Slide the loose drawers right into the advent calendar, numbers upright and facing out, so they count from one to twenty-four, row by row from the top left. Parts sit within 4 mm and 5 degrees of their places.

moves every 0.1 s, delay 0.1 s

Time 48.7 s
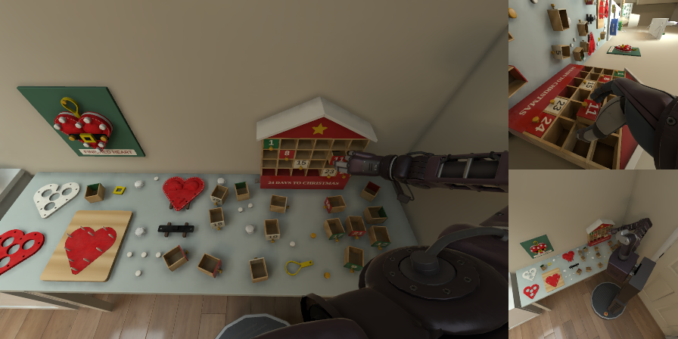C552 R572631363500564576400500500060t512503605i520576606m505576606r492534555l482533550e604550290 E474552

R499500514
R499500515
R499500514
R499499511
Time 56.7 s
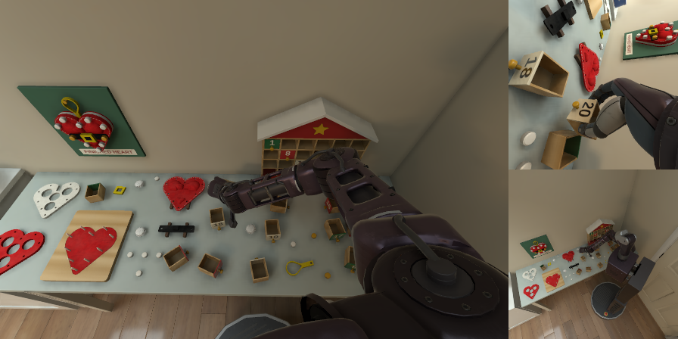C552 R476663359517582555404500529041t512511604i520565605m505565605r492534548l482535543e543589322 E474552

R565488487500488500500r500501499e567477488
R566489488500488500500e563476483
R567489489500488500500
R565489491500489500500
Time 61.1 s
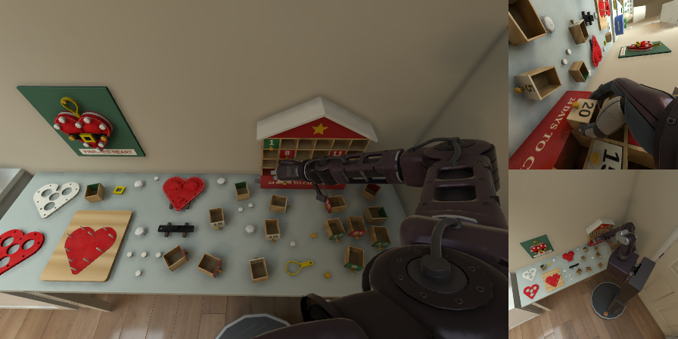C552 R525653370501581559400500501041t513511604i520565605m505565605r491536547l482535543e584572312 E474552

R500499503
hold
hold
Rt502517498i499492499m500492498
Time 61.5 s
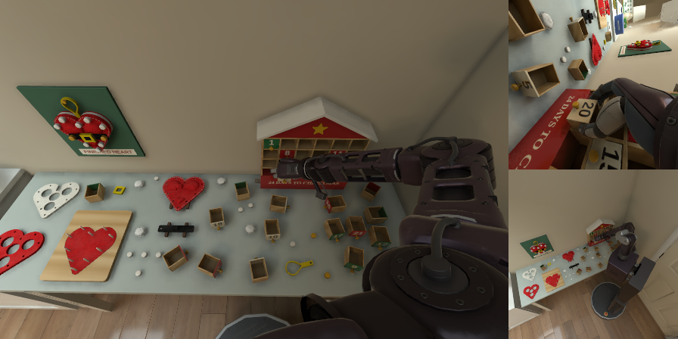C552 R526653371501581559400500501041t513511604i520565605m505565605r491536547l482535543e583572312 E474552

Rt501507499i499497499m500497499
Rt500499500i500501500m500501500
R500499498t500497500i500503500m500503500
R500499496t500496500i500504500m500504500
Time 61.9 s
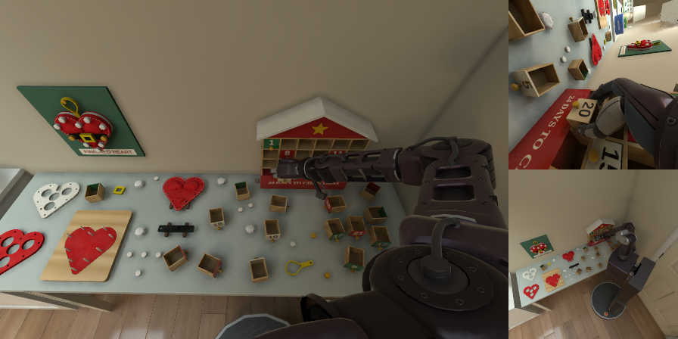C552 R526653371501581559400500501044t513509604i520566605m505566605r491536547l482535543e583572312 E474552

R499499493t500491500i500510500m500510500r500498502l500499502
R499499488501500500500t500494500i500508500m500508500r501497503l501498503
R499500483503500500500t500497500r500499505l501498505
R499501480507499500500r500500503l500500503
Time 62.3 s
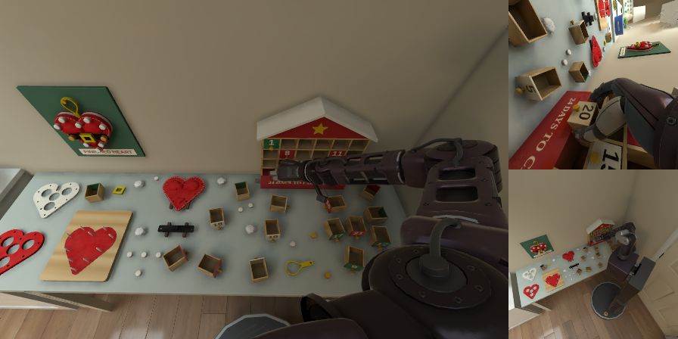C552 R526653368501580559400500501060t513502605i520575605m505575605r492534550l482533545e585572311 E474552

R501501481510499500500r500499503l500500503
R506500488511500500500r500500502e512512480
R512501494511500500500r500500502l501499502
R515501499511500500500
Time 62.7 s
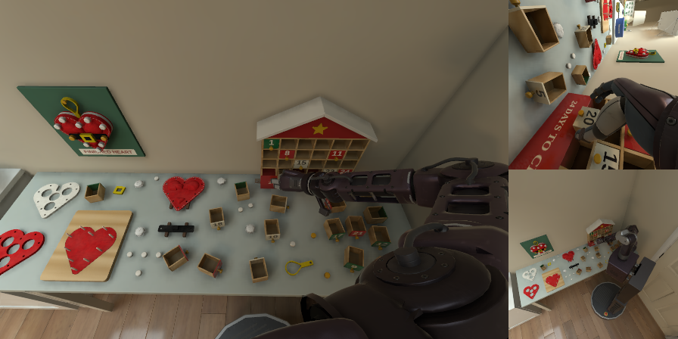C552 R527654363500572570400500501061t513503605i520576605m505576605r492533554l482533549e589576304 E474552

R515502500509500499500r500500502
R509500505507500499500
R503500510
R500500514502500500500
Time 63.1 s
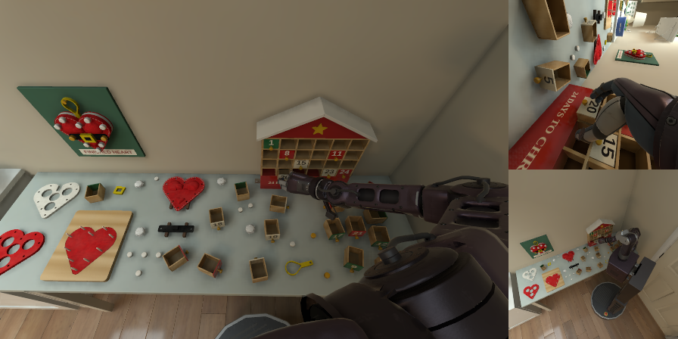C552 R533654364501564577400500501061t513503605i520576605m505576605r492533555l482532550e592581297 E474552

R498500516
R497499514e494518493
R499499511e495521489
R500499507e495519488
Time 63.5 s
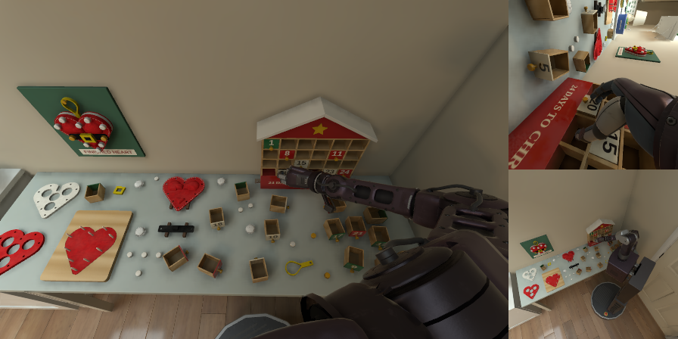C552 R533654370500563578400500501061t513503605i520576605m505576605r492533556l482532550e590586296 E474552

R501500505e496514492
Re498506496
hold
hold
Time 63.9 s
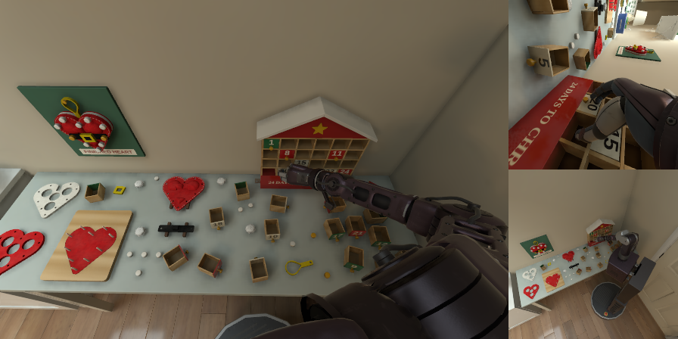C552 R533654372500563578400500500061t513503605i520576605m506576605r492533556l482532550e589591292 E474552

hold
R502498490m499500501
R506498481500500500500
R513498476499500500500e514497479
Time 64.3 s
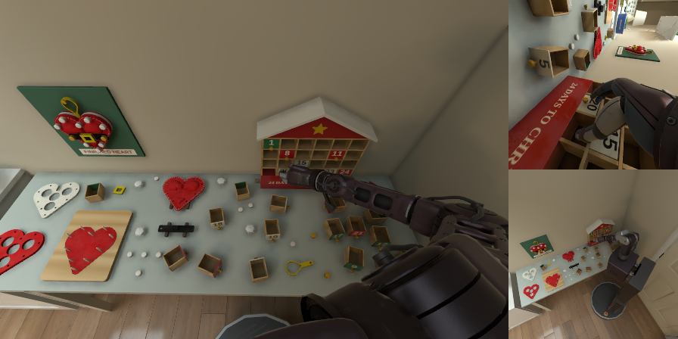C552 R534654369500563578400500500061t513503605i520576605m505576606r492533556l482532550e590590292 E474552

R520497480498501500500e512508467
R532495483497501500500m500500499e511511460
R543493487497501500500e510508462
R553492491497501500500e508504466
